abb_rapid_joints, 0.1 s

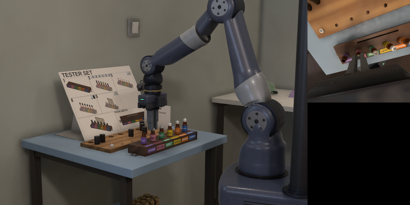R joints 13 26 93 0 60 6, 461 -93 888, 0 0 -100, -34 -94 0, 12. Torso joints 409. Base. Camera -87 1387 1240, 34 -93 -16, -94 -35 0
MoveAbsJ [13.2,26.3,93.4,0.0,60.3,6.5], vmax, fine, tool0;
g_MoveTo 11.8;
Set_torso [409.3];
Set_base [0.0,0.0,0.0];

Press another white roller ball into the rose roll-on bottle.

MoveAbsJ [13.2,26.2,93.4,0.1,60.4,6.5], vmax, fine, tool0;
g_MoveTo 0.0;
Set_base [-0.1,-0.2,0.0];
